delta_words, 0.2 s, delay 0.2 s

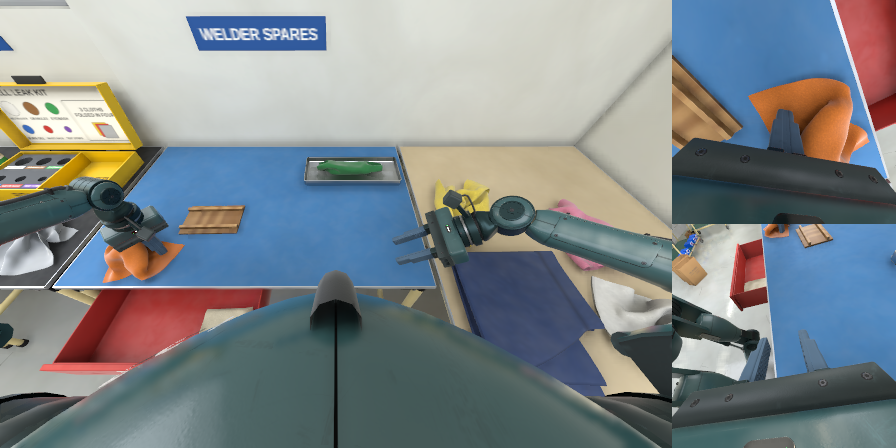R 144 426 265, -82 57 1, 1 -1 100, 41. L -477 521 325, 0 100 0, -71 0 -71, 0. Base. Head 0 52. Camera 1337, 0 78 62, 100 0 0

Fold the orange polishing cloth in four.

R right 0 L right 12 up 14 away 1 open 40 B500500500
